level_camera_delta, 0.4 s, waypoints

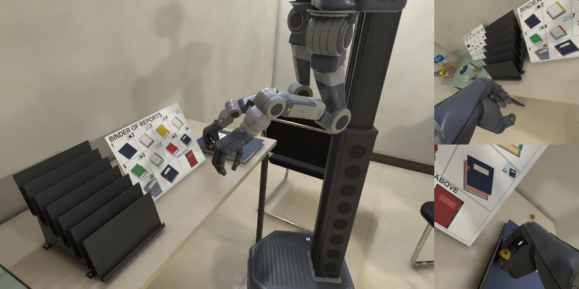R -34 695 1309, 1 100 -1, -84 1 54, 17, tips 14 31 124, 21 63 125, 4 63 125, -13 59 122, -28 61 109. L 31 498 795, 0 100 0, 99 0 17, 20, tips 15 -29 124, 21 -64 126, 4 -64 125, -12 -65 122, -28 -67 109. Base. Camera 739, 0 47 88, 100 1 0

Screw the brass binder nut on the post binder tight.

R498500502501575501485t504514496i500491497m500496498r500500500l500500500 L500500500500500500499t500500500i500500500m500500500l500500500 B500500500
